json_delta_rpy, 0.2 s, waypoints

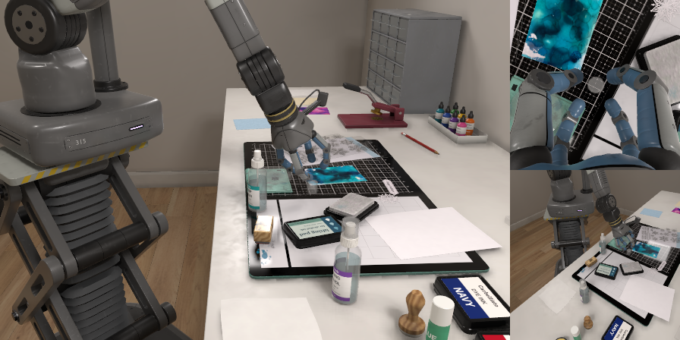R 392 312 63, 15 46 -87, 48 -81 -35, 38, tips 0 -26 123, 26 0 123, 0 25 123, -26 0 123. Camera 889 -380 408, -63 67 -38, 73 68 -1

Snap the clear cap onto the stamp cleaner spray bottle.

{"arm": {"position": {"x": 1.7, "y": 3.0, "z": -16.5}, "rotation": {"roll": -0.1, "pitch": 0.0, "yaw": 0.5}, "thumb": {"thumb_x": 0.0, "thumb_y": -0.1, "thumb_z": 0.0}, "index": {"index_x": 0.3, "index_y": 0.0, "index_z": 0.1}, "middle": {"middle_x": 0.0, "middle_y": 0.3, "middle_z": 0.1}, "ring": {"ring_x": -0.3, "ring_y": 0.0, "ring_z": 0.1}}}
